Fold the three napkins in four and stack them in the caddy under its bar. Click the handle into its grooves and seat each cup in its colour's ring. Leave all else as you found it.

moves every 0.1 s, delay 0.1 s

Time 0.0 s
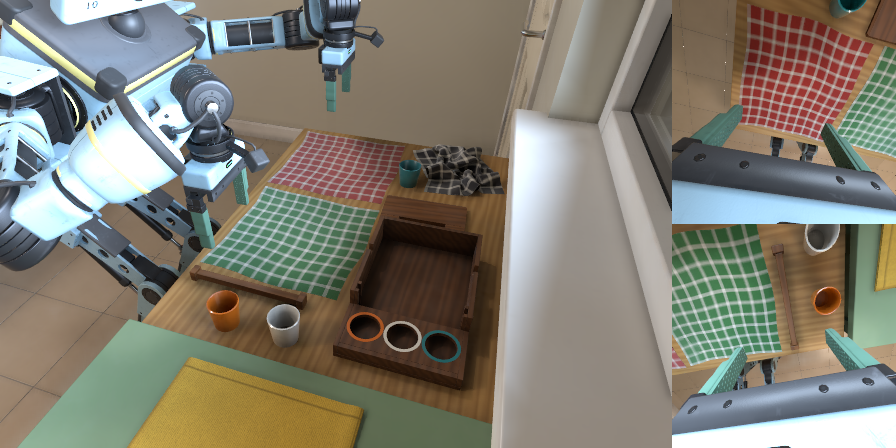C539 R455617397499600500471500404110e391595367 L501611508501600501471501404110e475590574

hold
R500497500 L500497500
R500491500e498489500 L500491500e498490500
R500483500e497480501 L499483500e497482500
R499476500500500499500e498477502 L499476500e496478499
R499474500e499477503 L500474500500500500500e496477498
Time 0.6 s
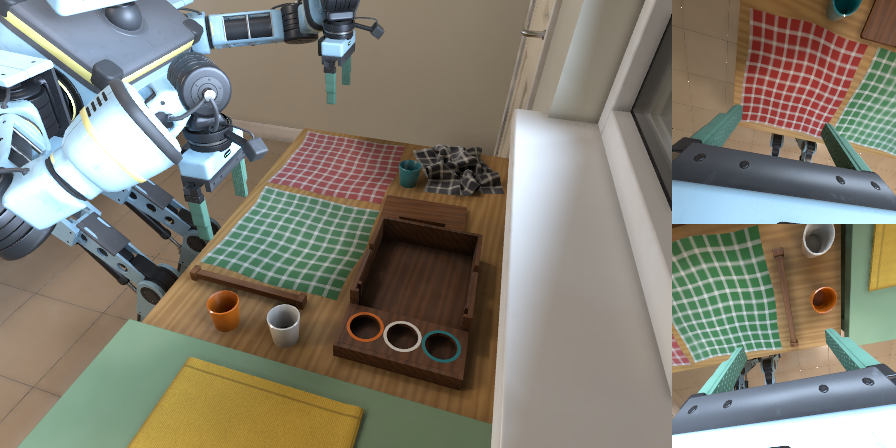C539 R455611397499600500471500404110e391590367 L501606508501600500471501404110e475585573

R500475500e500476503 L500474500e496476499
R501477500e500477502 L500477500e496476499
R500480500e500479502 L500480500e497479499
R500481500e499481502 L500481500e497482499
R500480500e499480502 L500480500e497481499
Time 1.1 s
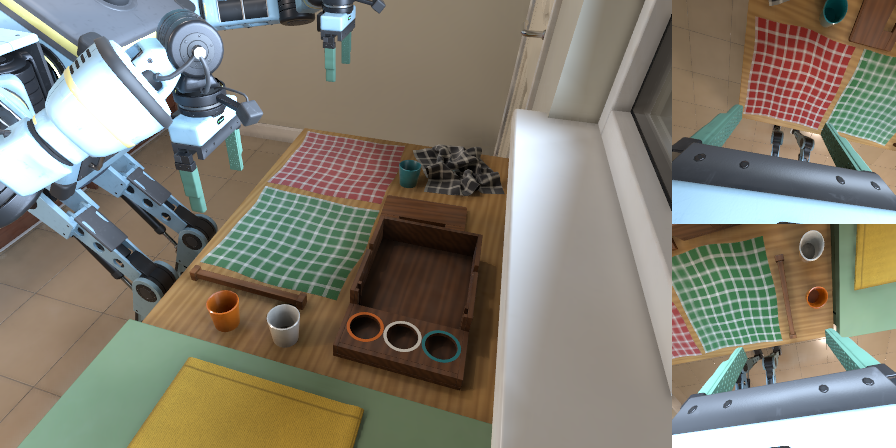C539 R455598397500600500471500404110e390578368 L501593508501600500471501404110e473573572

R501479500e499478502 L501479500e497479499
R500481500e499480502 L501482500e497480499
R500486500e498482502 L500487500e497483500
R500494500500500501500e498489501 Le498491502
hold
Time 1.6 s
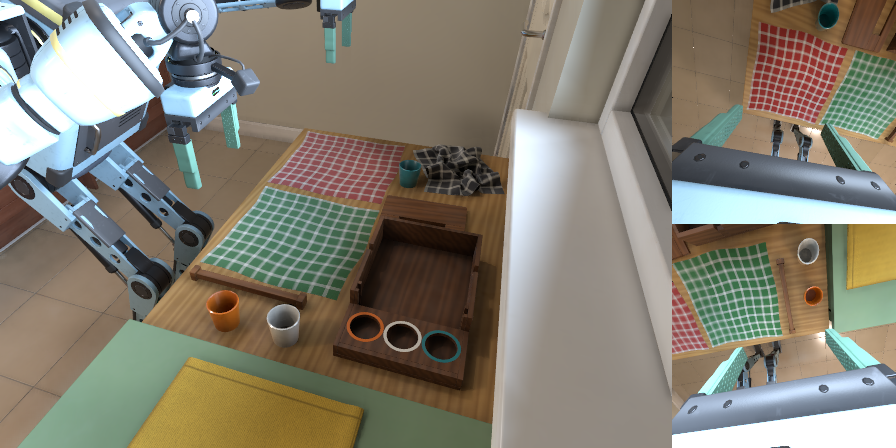C539 R455589397500600500471500404110e390567369 L501583508501600500471501404110e471562572

hold
hold
R500499500
hold
B504498500
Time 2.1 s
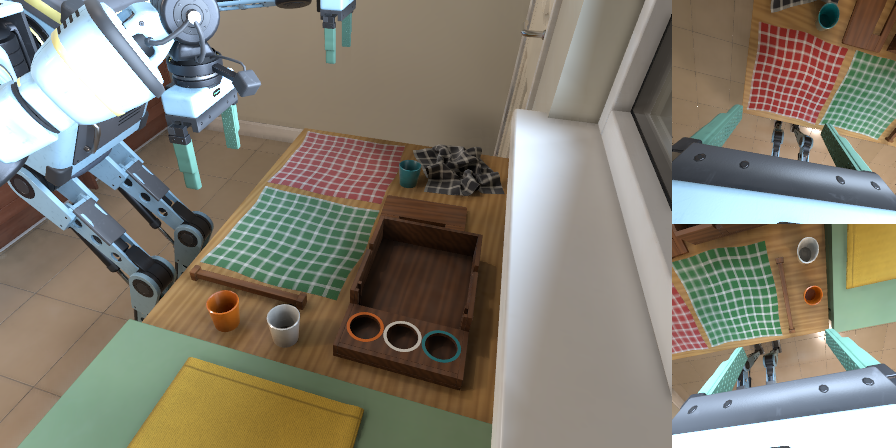C539 R455589397499600500471499404110e390567369 L501584508501600500471501404110e471562572

B513494499
B525489498
R503502497 B536484498
B546480498
L502501498 B553477497
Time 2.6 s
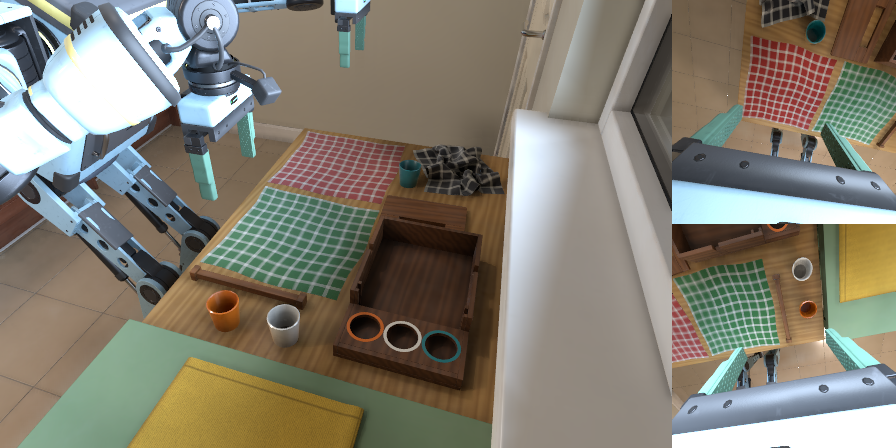C539 R464589388499600500471499404110e397567362 L511584499501600500470501404110e479562565

B556475496
B558475496
B557475497
B553477497
B548479497
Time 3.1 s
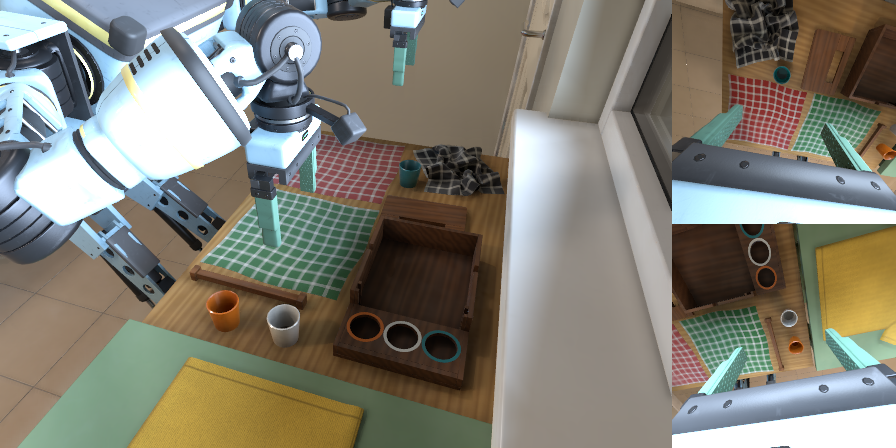C539 R489590364499600500469499405110e420566340 L537584474501600500469501405110e505562541

B540483497
B529487498
B518492499
hold
hold
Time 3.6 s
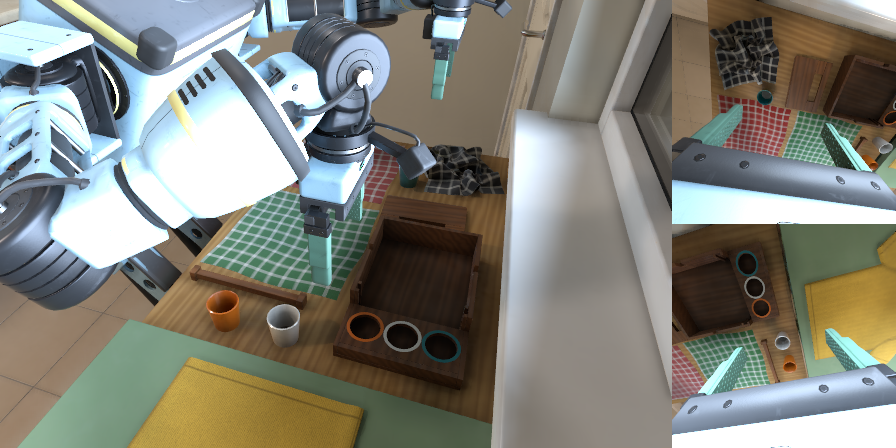C539 R502590351499600500469500405110e435567326 L550584461501600501468501405110e522562526

R497500504500498500492 L496501502500502500492 B500500500
R492511513500489500500e491497496 L485512500500511500500e499499512
R486524522500480500488e484492493 L473526497500521500487e498496520
R481528528500476500500e484493493 L466530498500526500500e497494521
R479527531501475500492e488499495 L463529500499527500491e497493518
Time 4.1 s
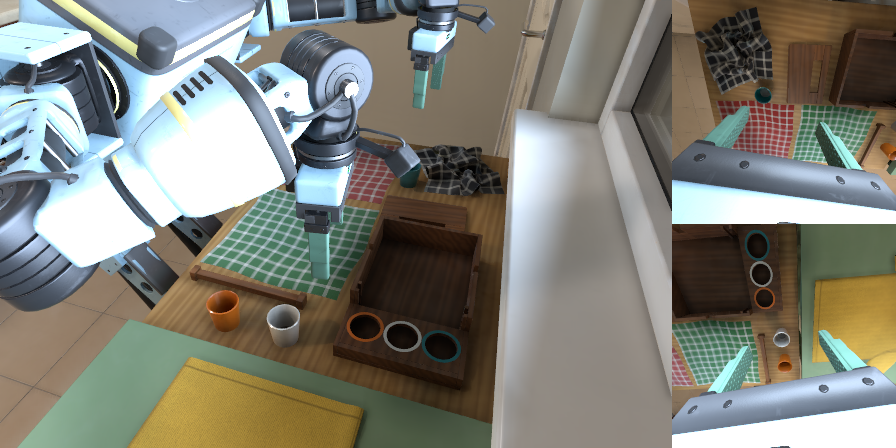C539 R497596358499600499489499401093e432565324 L542591461501600501449501414093e521561531

R480527530501475500500 L464531500499527501500e497500516
R481528529501475500491 L465531499500527501492
R481528529500475500500 L465531498500527501500
R480529530500475500492 L464532499500527501491
R480527530501475500500 L465530499500526500500
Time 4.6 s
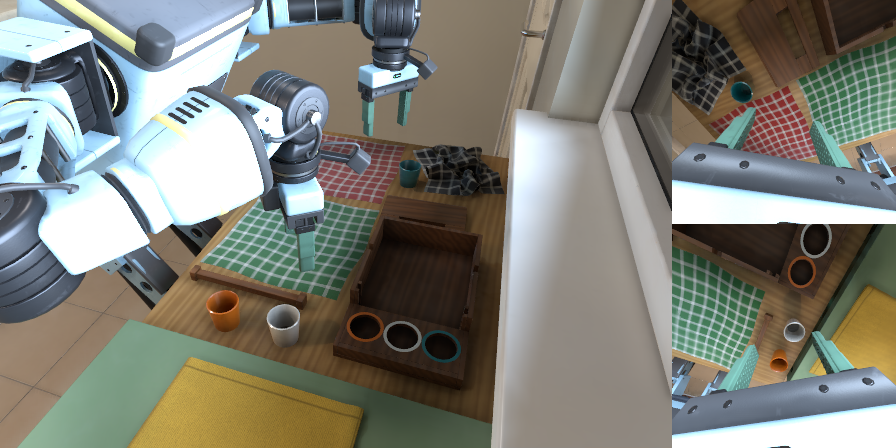C539 R486611374499600499535499406069e428568323 L523608460500600500413500450069e520564537

R480528529501475500491 L465531499500526500492
R481527529500475500500 L465531499500526501500
R481527529500475500492 L465531499499527501491e500515495
R480528530501475500500 L465530499499527501500e501513494
R480528529501475500491 L464530499500526500492
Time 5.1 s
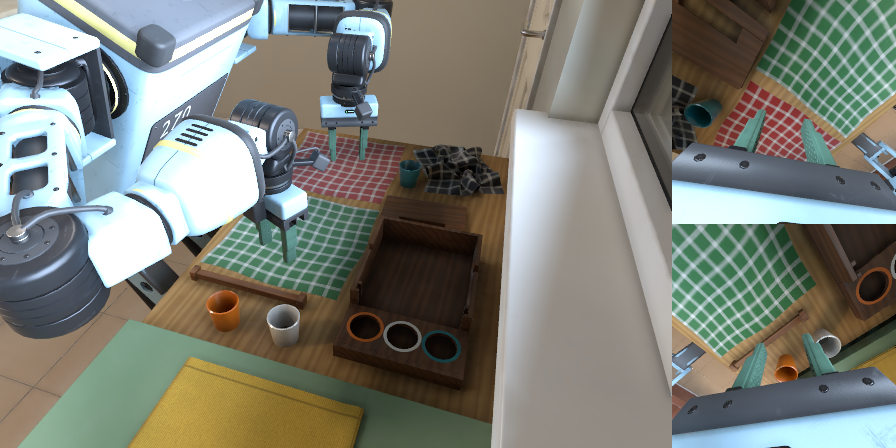C539 R475627390500600499574500433051e431575325 L504625460500600500400500498050e520573536

R481527529500475500500e515514509 L465530499500526500500
R482525527500477500500 L467529499500525501500
R489516517501486500500 L480518500500515501500
R496505506 L493506500500505500500
hold
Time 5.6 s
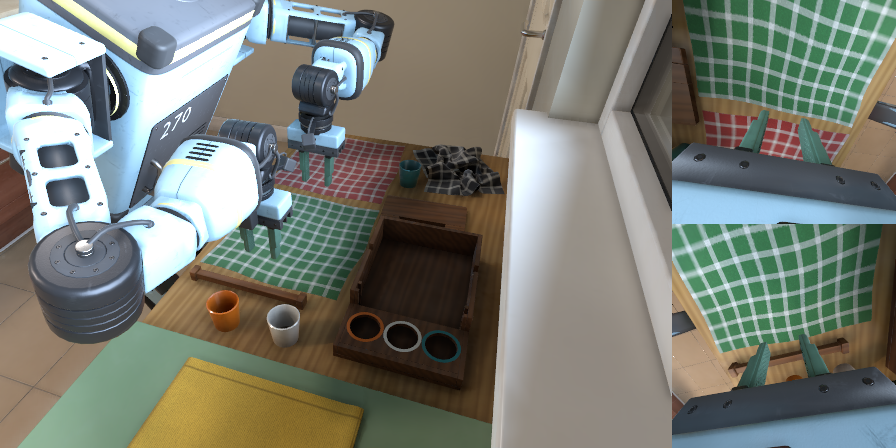C539 R467638402500600500593500464042e438584329 L489638460499600500407499536042e520581531

R500500500500500500500
R501502499 L500502500
R501513498 L501512499
R502523498 L501523499
R502526498500499500500 L501525499
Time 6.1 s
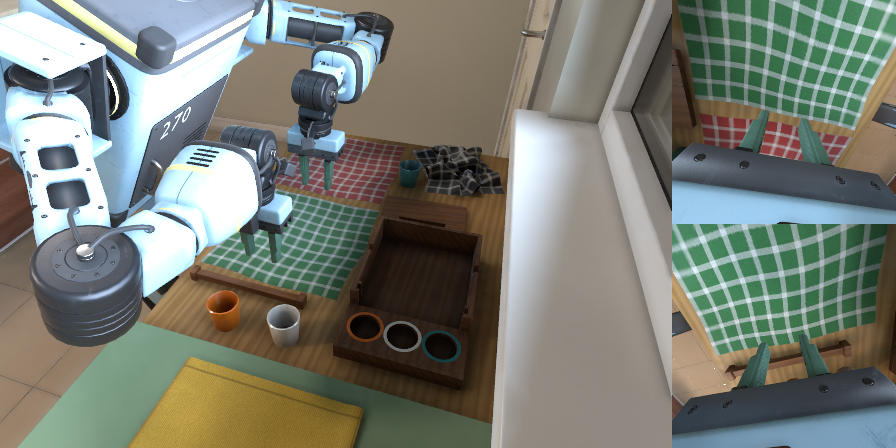C539 R467642401500600500593500464042e438585329 L489642459500600500407499536042e520582530

R502523499 L501523499
R500519500 L500519500500499500500
R500516500 L500516500
R500509499 L500509500
hold
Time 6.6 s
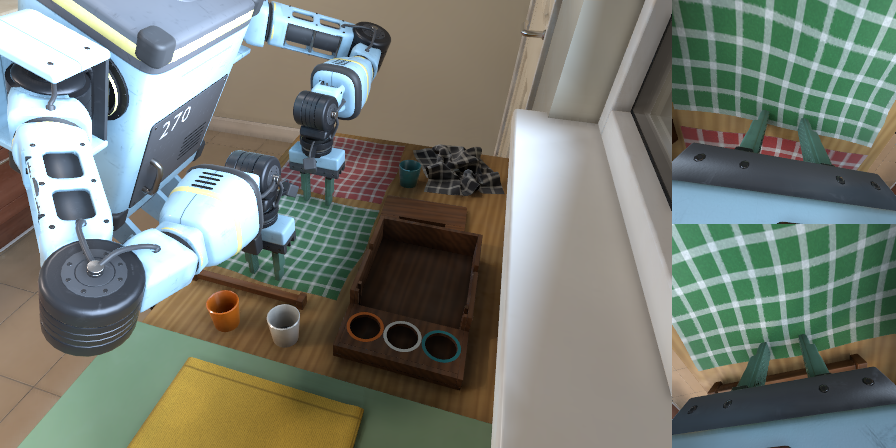C539 R468651401500600500594500465041e436590330 L490651459500600500406500535042e519589531

R500507500
hold
L499507500500500501500
R500507499500500500500 L500507500
R500507499500500499490 L500506500500500500490
R501506499500500499490 L500505500500500500490
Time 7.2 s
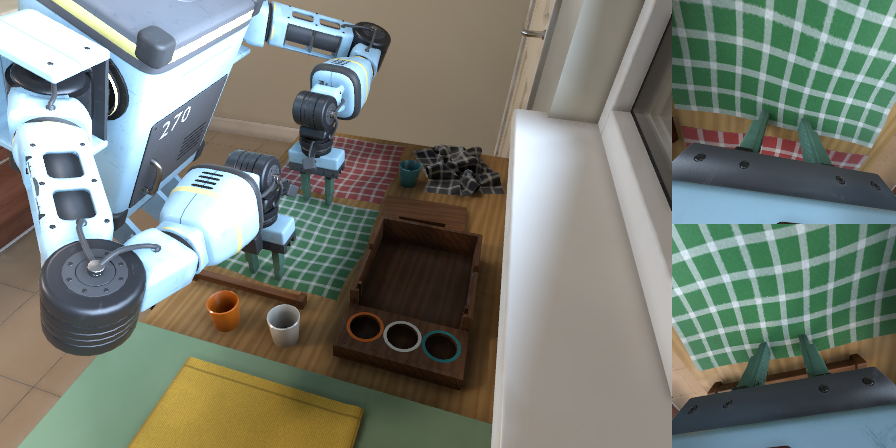C539 R468651401501600499594499465042e436590330 L490651459501600500406501535041e519589531

R501505499500501499490 L501505500500500500490
hold
R502506499500500499490 L501505500500500500490
hold
R501505499500500500491 L501504500500500500491
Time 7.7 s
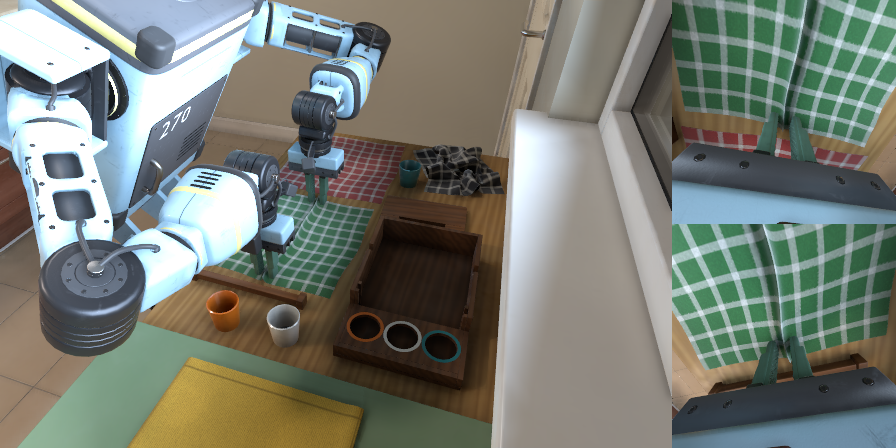C539 R468651401501600500594499465018e436591330 L489651459501600500406501535017e519589530

R501504499
R501504499500500499495 L501503500500500500495
R501503499
L500502501
hold
hold
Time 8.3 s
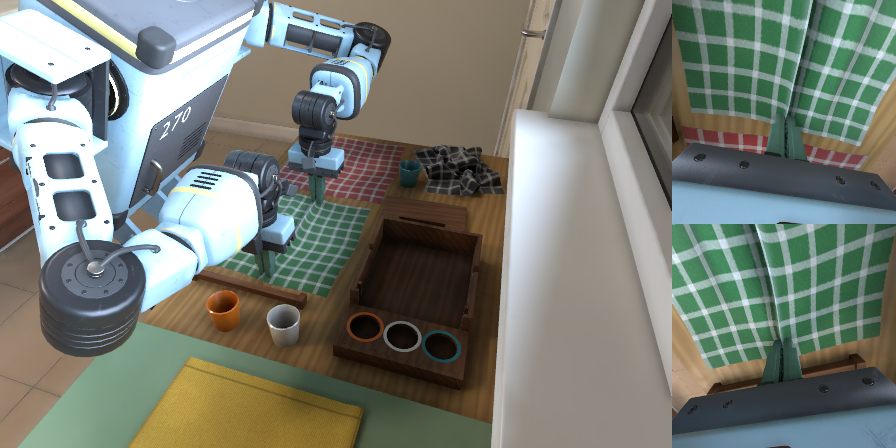C539 R468651401502600500594498465002e436591330 L489651459501600499406501535002e519589531

hold
R498484500500500502500 L499483501501500501500
R497465501501500503500e506480497 L498464501501500503500
R496455502501500503500 L496455502501500503500e506473499
R493455502501500504500 L492455503502499504500
R489457503502499505500 L487456504502499505500
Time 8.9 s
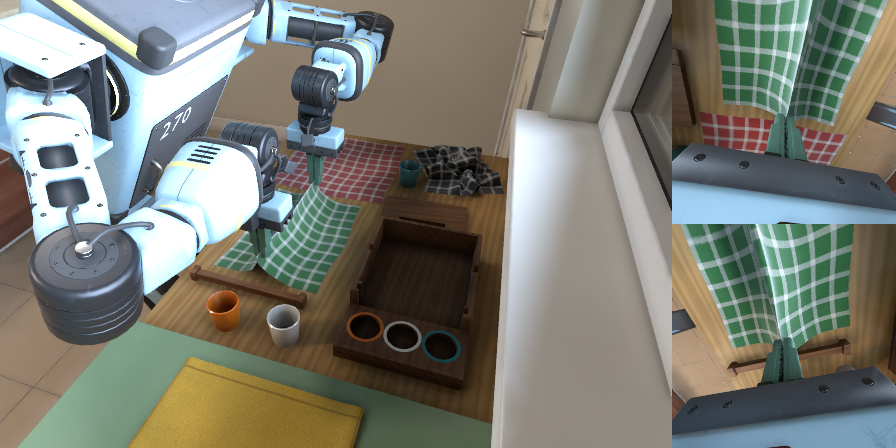C539 R467637402498600501594503465002e438584329 L488636459498600501406498535002e520582531

R485459505502498506500 L482458506502498506500
R482460506502498506500 L477460508503498507500
R484465506502498506500 L479465507503498507500
R501487500502498505500 L498487500502499505500
R522511492501499504500 L520511493501499503500
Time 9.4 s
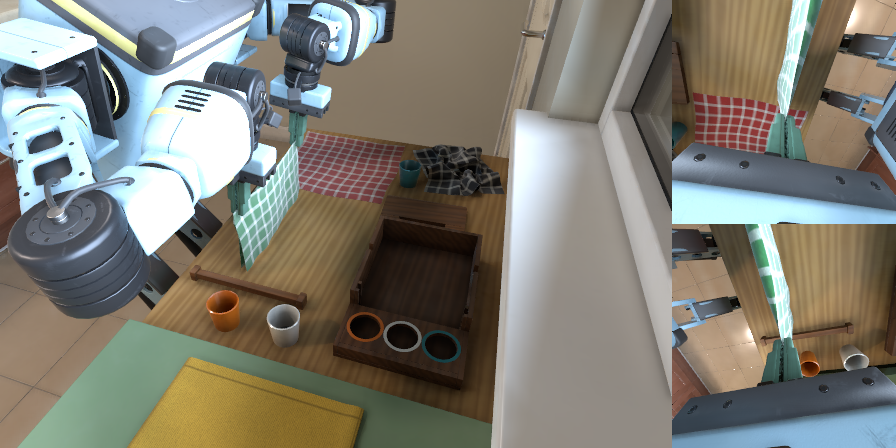C539 R459616404488599504594513469002e440573329 L478615463487599504406486532002e522571529

R534522488501500504500e501509501 L534523489501499503500
R536523488501500503500 L537524488501500503500
R535523488501500502500 L535524489501500502500e499509500
R534525488501500502500 L534525489500500501500e499508498
R533528488500500502500 L533528489500500502500
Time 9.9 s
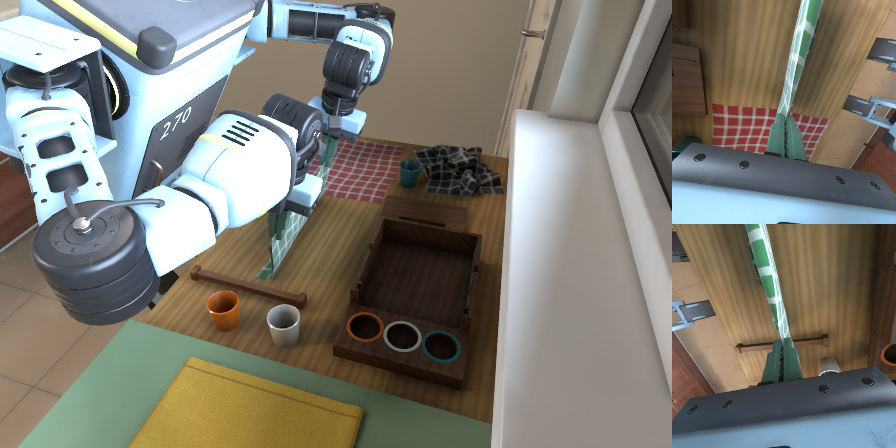C539 R477627398481598507593520469002e442578330 L496627457481598506407480530002e521577530

R531530489500500502500 L530530491501500502500
R527531491 L526531492501500501500
R523530491500500501500 L523530492500500501500
R520530492 L521530493500500501500
R518528494500500500500 L518528495
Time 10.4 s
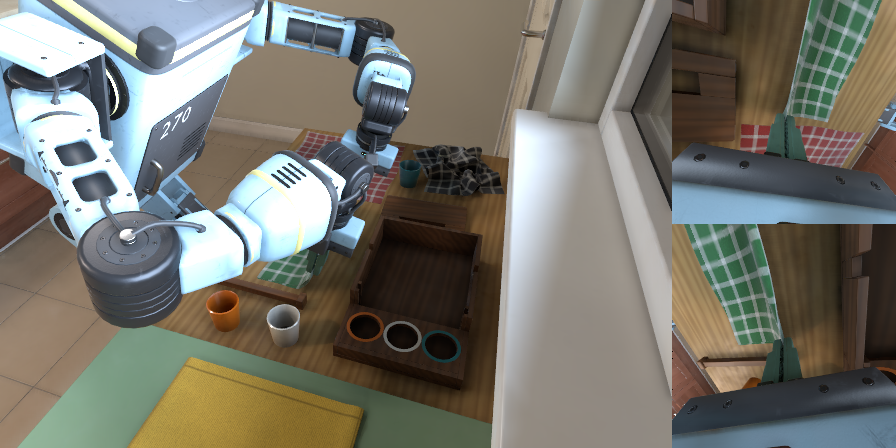C539 R491643393477597507592524470002e447585335 L510642452477597507408476530002e520584526

R511518496500500500500 L511518498500500500500
L503506499
L500501500
hold
R500500499500500500520 L500500501501500500520
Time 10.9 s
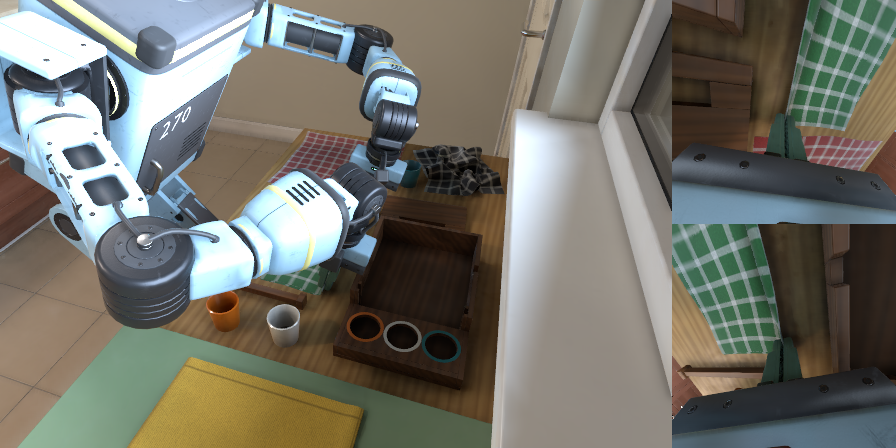C539 R495649392477597508592525470002e449588337 L514649451476597507408475530002e519588524

hold
hold
R500500501
R501497501500499499500 L500498499499500499500
R505485501499496496500 L498485498498496496500
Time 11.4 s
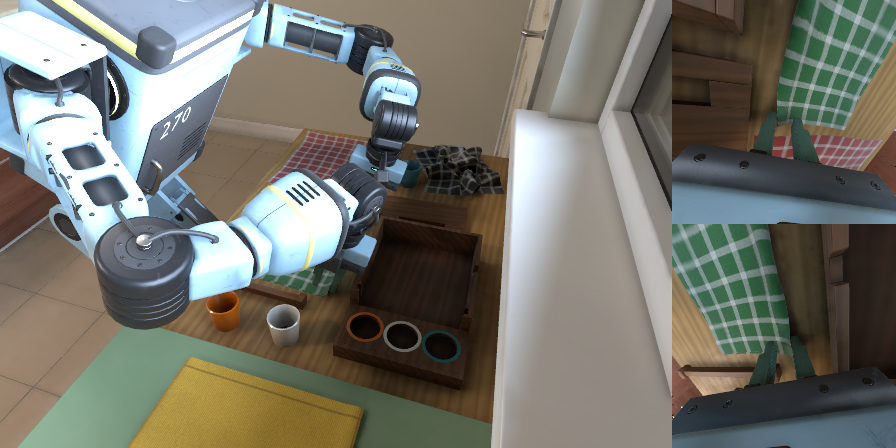C539 R495649392477597508592525470022e448588337 L514648451477597508408475530022e519588524

R509472502499492492513e503483497 L492472497498491492513e504482506
R509473507500484491500 L478472496499484491500
R506482512501478492515 L465481497499478492518
R506488515502474493500 L457487498498473493500
R506490516502472493511 L453490498498471494511
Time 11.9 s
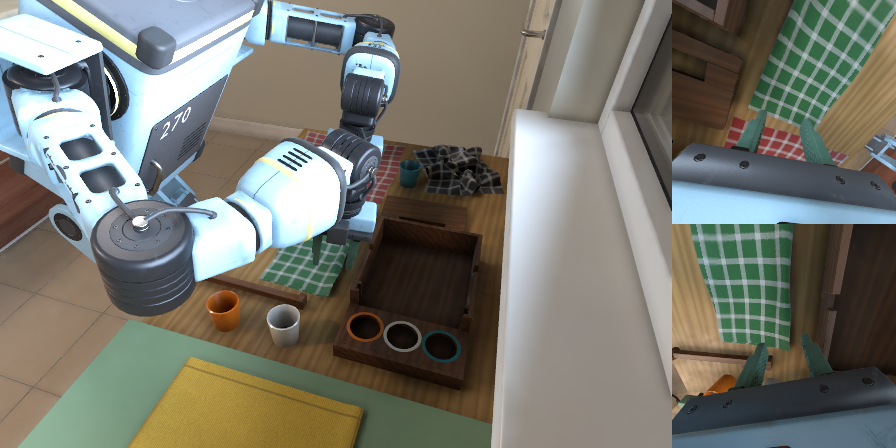C539 R499638396488599504599512496047e450582337 L503637449490599500401490504047e521582526

R505491516502471493500 L452491497499471494500
R504492517502471493504 L455492496499470494504
R504495519502471495500e510495508 L465495491499470495500
R504499523501470497500e513496511 L475499485500470497500
R504504526500470498500e516501516 L486504479500469499500
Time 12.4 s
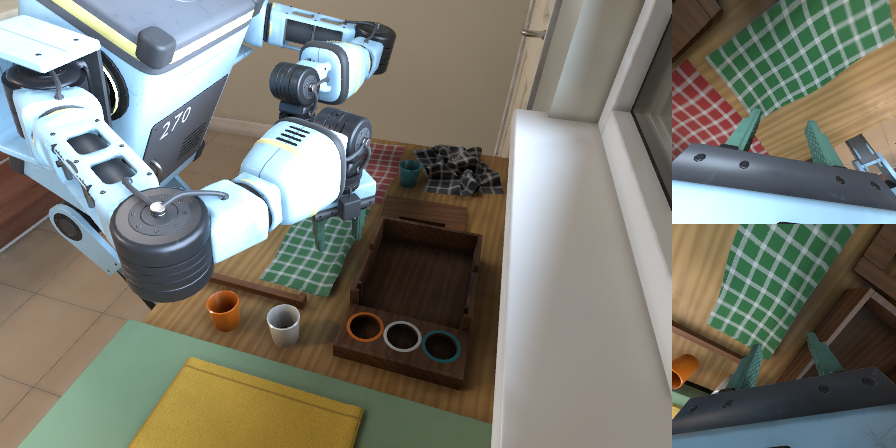C539 R501634405497600504587501549062e455580340 L481633446503600495413500451062e520584517

R503507527500470499500e517502518 L494507474500469500500
R501508525500471500500 L499508474500470501500
R501508523500472500500 L500508476500471501500
R499509520500473500500 L501509480500473500500e494507482
R498509516500476500500 L502509484500476500500
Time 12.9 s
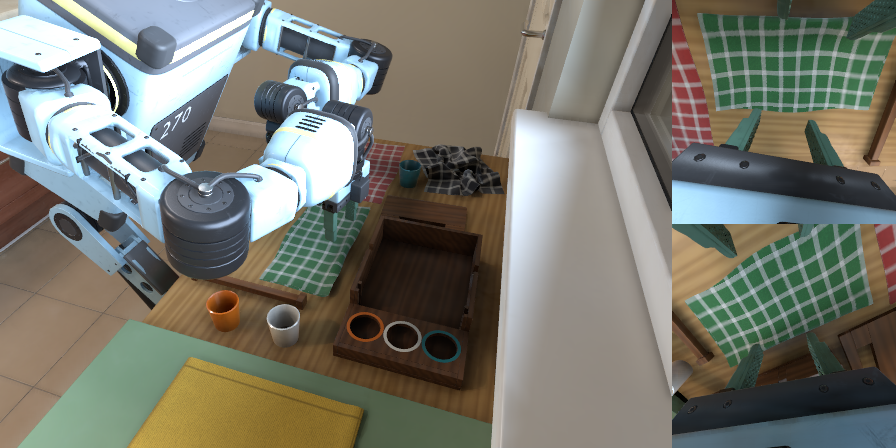C539 R502638419496600502548500588062e463581350 L478637433505600498452500412062e517589501

R498506509500485499500 L502506491499485500500
hold
R500500500500500500500
hold
R501502500 L500502500
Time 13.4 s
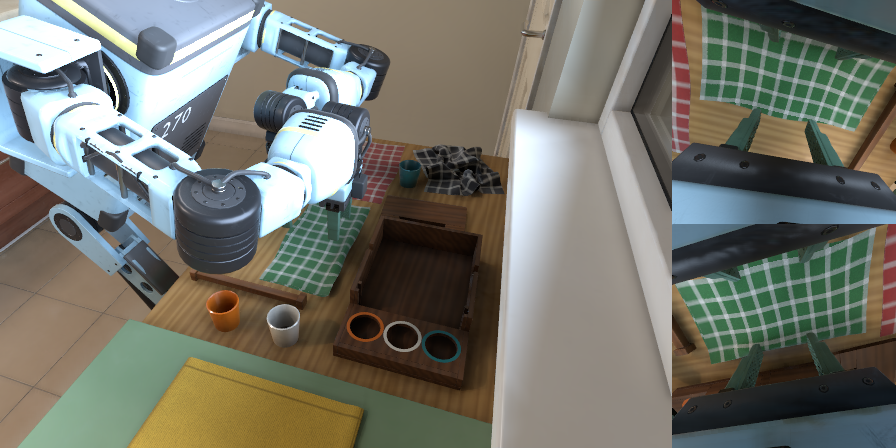C539 R502640422496600501531500595062e466582353 L479639430506600498469500405062e515591498

R501514498 L501514498
R502527496500501500500 L503527497500501500500
R502530496 L503529498
R502523498500501500490 L501523499500501500490
R500512500500500500500 L500513500
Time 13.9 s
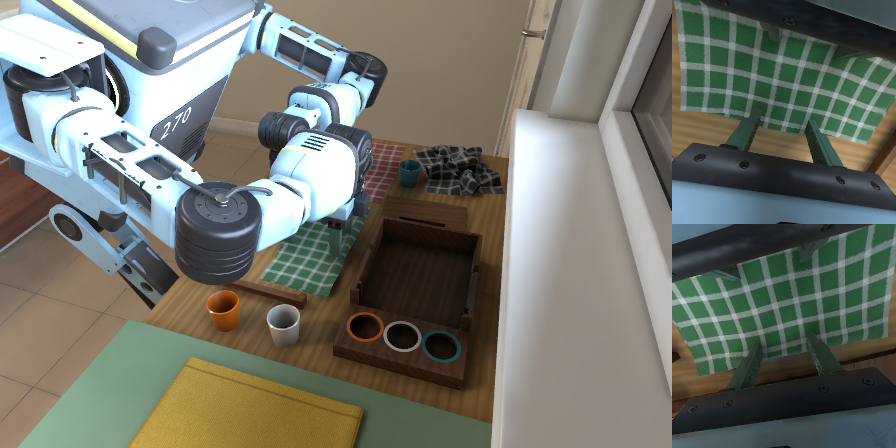C539 R503650421496600501532500595062e465587353 L480650429506600498468500405062e514596499

R500504500500500500490 L500504500500500500481
R500504500500500500490
R500505500501500500490 L500504499500500500490
R499504500501500500490
R499504500501500500490 L500504500499500500490
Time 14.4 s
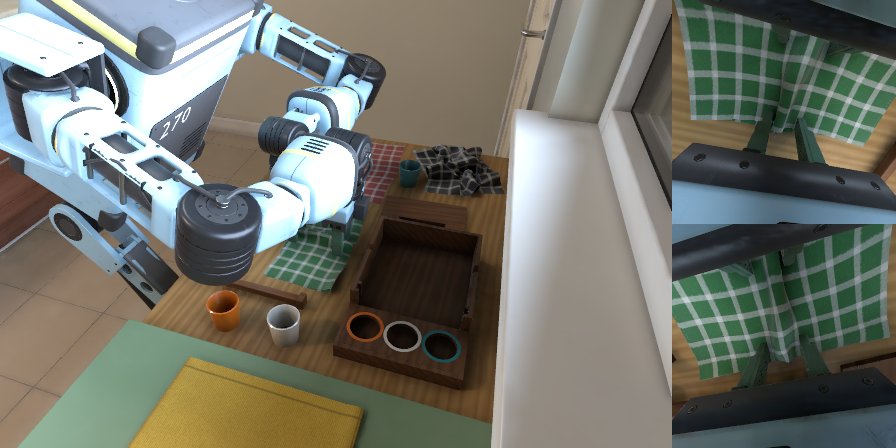C539 R503651421497600501533501594036e464588354 L480651429506600498467500405031e513597498

R500504500501500500490
R500505500501500501490 L500504501500500500490
R500504500501500501490 L500504501500500500490
R500504500500500500490 L500504500500500500494
R499503500500500500493 L500503500500500500494
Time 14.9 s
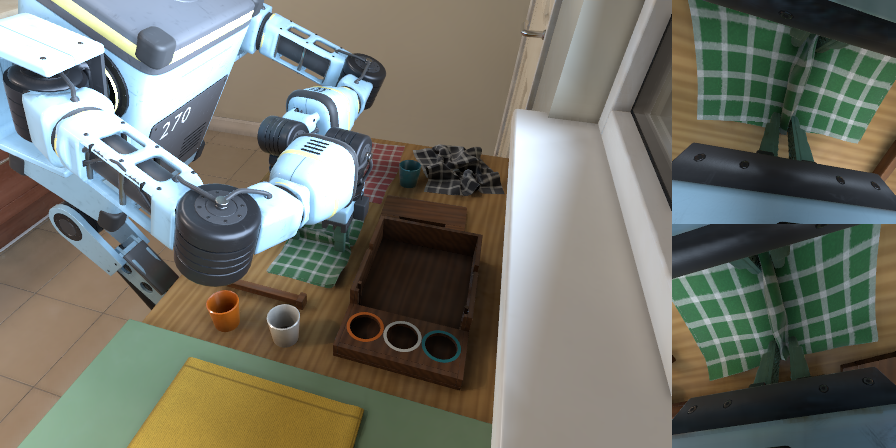C539 R503651421497600501533500594014e464588354 L480650429506600497467500405007e513597499

R499503500501500501493
L500503501
R500503500500500500500
hold
hold
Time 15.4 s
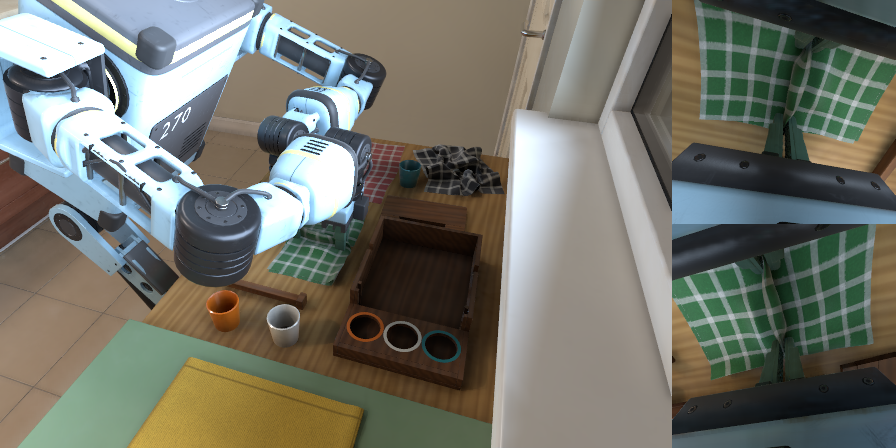C539 R503651421497600501533500594005e464588354 L480650429507600497467500405005e513597499

R500482499e502487498 L500481501e504488498
R500461499500501501500 L501461501501501501500e507477496
R500453497500505500495 L503453499500505500495
R498458494500511500500 L505458500500511500500
R498465489501519500500 L509465501500520500500
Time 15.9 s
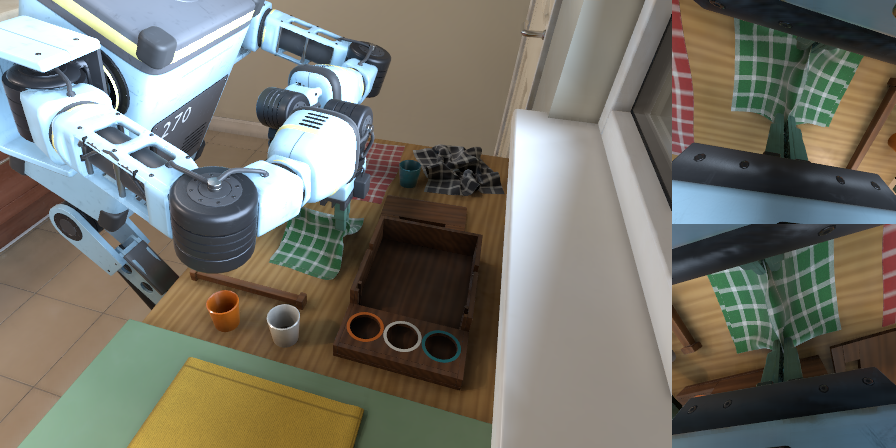C539 R502636420497600501538500593003e465581352 L480635429506600497462500407003e516589498

R498470486501526501500 L513471502500526500500
R498473484500530501500 L514474502500530500500
R498475483500531500500 L514475501500531500500
R497480483501531500500e489488487 L516479499500531499500
R497485484501532500500e489491488 L518485496500532499500
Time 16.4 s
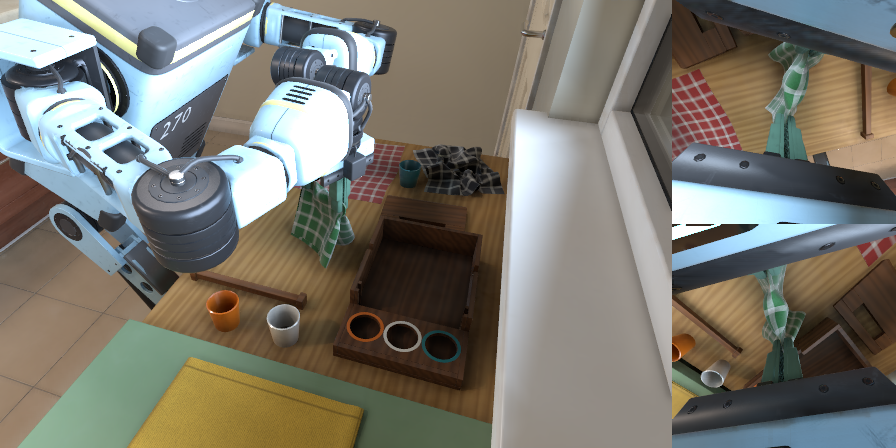C539 R501620412498600504578499562003e461574345 L487620430504600495421500438003e519579501

R498491486500532500500e489495488 L519492493501532500500
R497497487500531501500e490498490 L520497491500531500500
R497501487501531501500e489500490 L521500489500531499500
R497501487501532500500 L522501489500532499500
R499502487500530500500 L522502488500531499500
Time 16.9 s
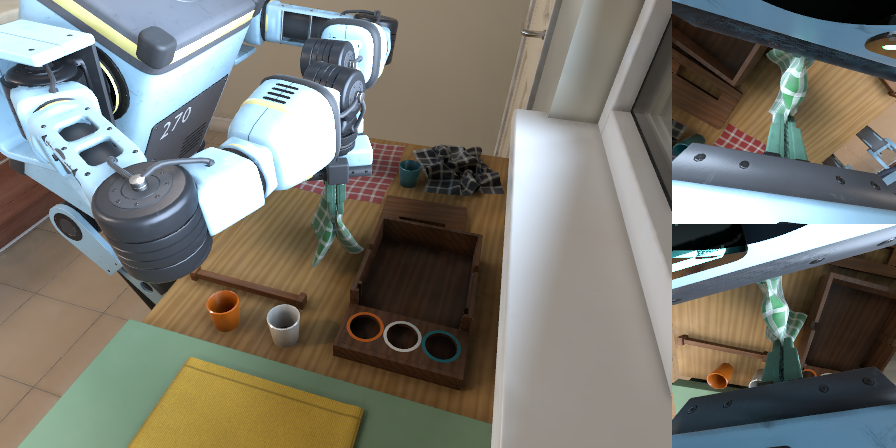C539 R500617404501600505600499507003e455572339 L498617425501600495400501492003e520575502

R503503487500527500500 L525503488499528499500
R515506486500520499500 L531507488499520498500
R527510486500513497500 L536511487499513497500e499499495
R537515485499506496500 L541516486499506496500e498500493
R543518485498502495500 L544518485498502495500e497503491
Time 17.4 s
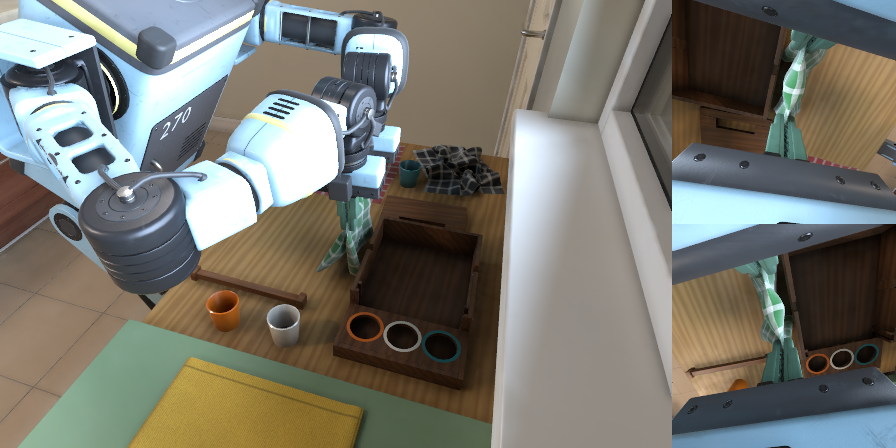C539 R508621397505600504595496469003e452573337 L514620418502600494405504530003e519574500

R544520485498500495500 L545521486498500495500e496506489
R543523486498499495500 L543523487498500495500e496506487
R539526486498499495500 L539526488498500494500e495509487
R535528488498500495500 L534529489498500494500
R531528489498500494500 L530529490498500495500
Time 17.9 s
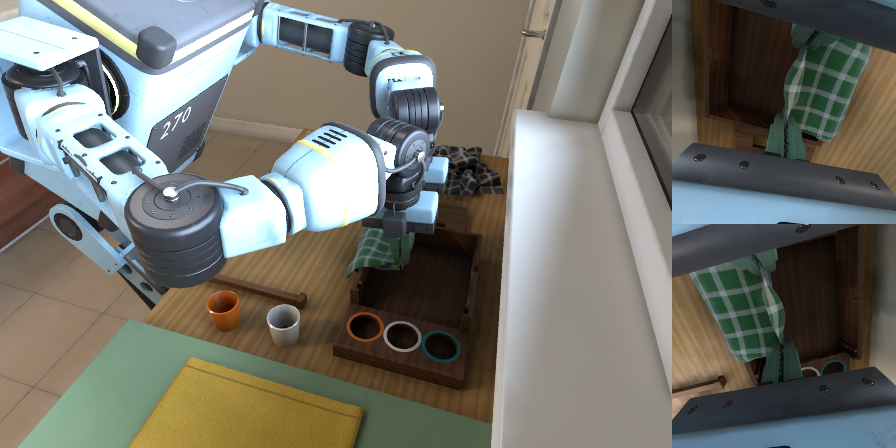C539 R530633389513599501594488469003e458578343 L537633411510599491406512531003e517577493

R528528491498500494500 L527529491499500495500
R526526491498500494500 L526527491498499494500
R523522492498499495500e507507510 L522523493498499494500
R514513495499499496500 L514513496
R505504498
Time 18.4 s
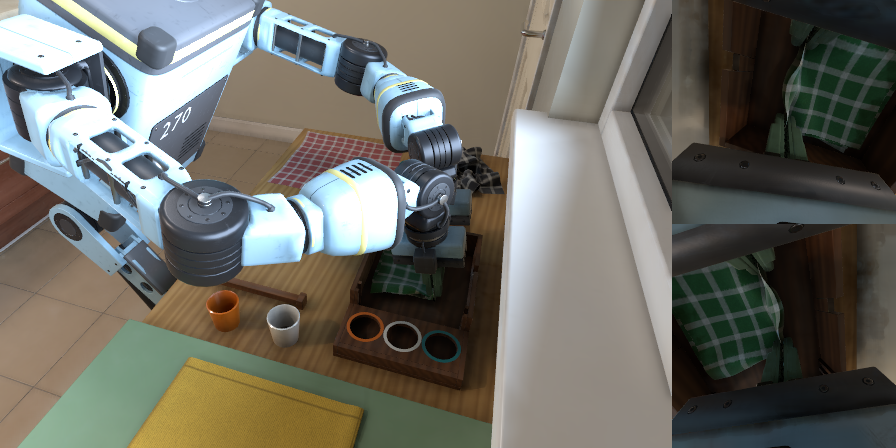C539 R544646385522598498593479470003e463584350 L550645407519598488407522530003e512584486

hold
hold
R500503500500500501515 L502504501500500500515
L501504500
R501502501500500500500
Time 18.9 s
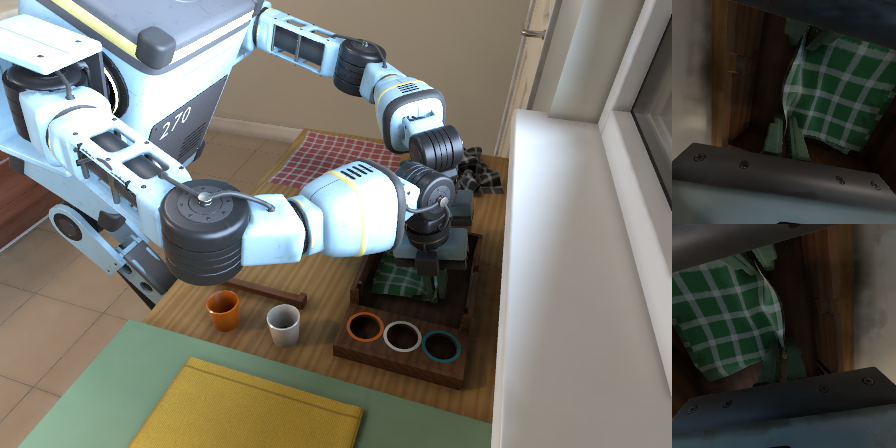C539 R544647385522597498593478470016e463584350 L551646407519597488407522531013e512584485

hold
hold
hold
hold
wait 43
R501499499499500499507 L502500500500500499507
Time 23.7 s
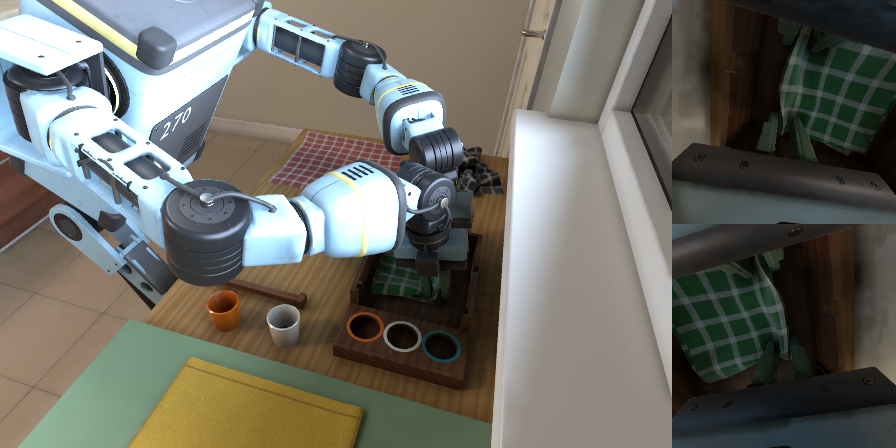C539 R544647385523597498593478470018e463584350 L551646406519597488407522530018e512585485

R509496497498500494500 L509497497498500494500
R515491495497500489510 L515491495496500489517
R508477498 L508478497
R496464502499500499500 L496464502500500499500e507480509
R485460508500500504500 L486459510502500504500e509476513
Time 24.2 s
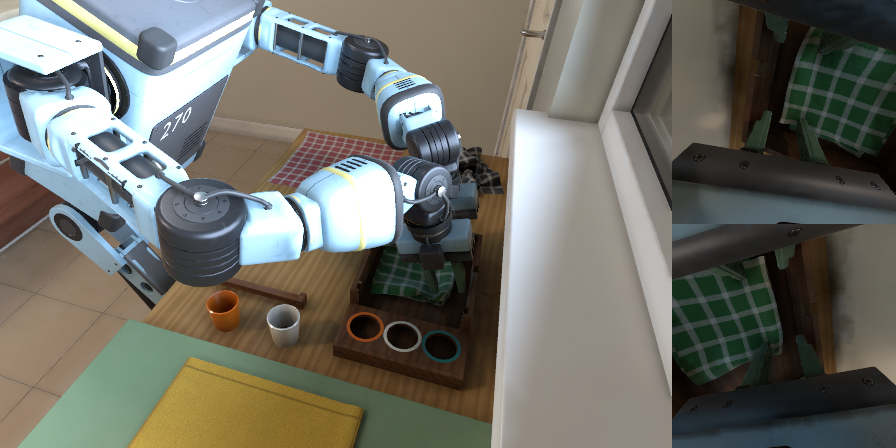C539 R548640384532594495590468470035e462583348 L554640405529595485410532530035e513583487

R477465514501500507504 L480464518503500506504e510481520
R469475523501501508500 L472474531504500507500e513486530
R462483530501501509503 L466482542505499507503
R459489536500501509500 L464489551505499507500
R461493538500500508500e506494506 L466492554505500507500
